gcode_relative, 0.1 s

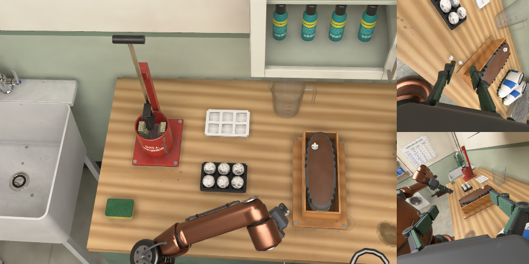R 581 -263 333, 16 94 -30, 97 -21 -15, 138. L 498 172 156, 55 -11 -83, 48 -76 43, 44. Camera -155 210 1872, 47 11 -87, 8 -99 -9

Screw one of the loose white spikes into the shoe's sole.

T2 G91 G1 X-3.6 Y-6.6 Z-11.3 A-1.0 B2.1 C2.5 S44.1
